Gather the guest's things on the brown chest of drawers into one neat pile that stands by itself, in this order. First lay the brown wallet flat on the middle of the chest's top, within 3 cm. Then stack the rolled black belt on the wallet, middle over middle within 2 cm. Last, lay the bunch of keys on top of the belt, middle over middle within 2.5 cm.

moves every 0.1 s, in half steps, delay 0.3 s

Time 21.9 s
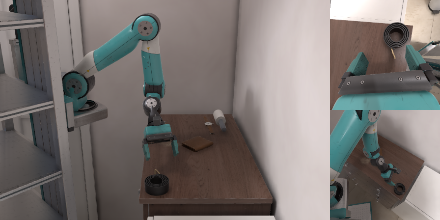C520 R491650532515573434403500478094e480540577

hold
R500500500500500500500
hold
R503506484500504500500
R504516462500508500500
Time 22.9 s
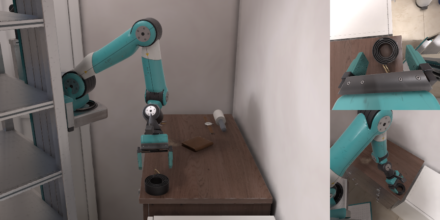C520 R489655517504574432400500494094e482546566

R500534502
R500524502
hold
R500500500
R500498500500500498492
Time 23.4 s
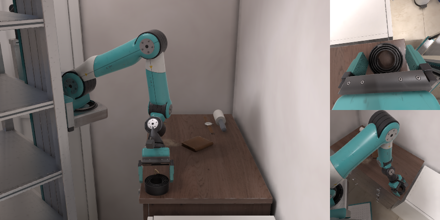C520 R489665514502574432400499496094e486555562

hold
R500500500500500500500
R500500500500500500492
hold
R500500500500500500492
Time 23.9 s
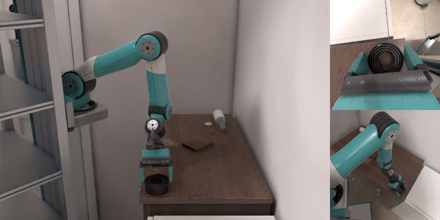C520 R489665514503574432400500496086e486555562

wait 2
R505478508500494500500
R513456521500486500500
R527444548500474500500
R540448569500466500500
R549458587500462500500
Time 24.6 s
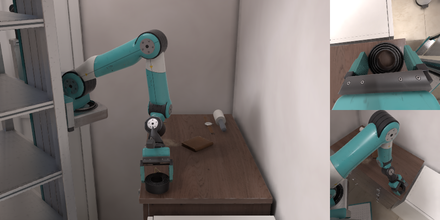C520 R490660516506573432400500491085e484550564

R550474589500462500500
R552486594500462500500
R550492593500462500500
R552496594500462500500
R554498598500460500500
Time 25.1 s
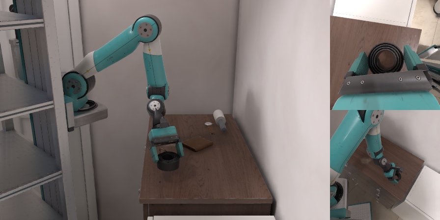C520 R503651537528574438409500459085e481541581

R552500596500462500500
R550500595500462500500
R550500595502462500500
R552500598502462500500
R552502598500462498500
